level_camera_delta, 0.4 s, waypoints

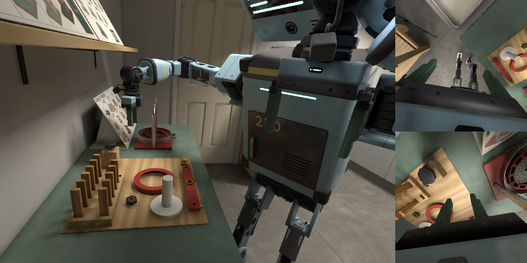R -269 300 901, 1 100 -1, 15 1 99, 42. L 186 110 324, 0 100 0, -69 0 72, 110. Base. Camera 494, 3 34 94, 100 -8 0

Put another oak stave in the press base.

R501503394502572500500
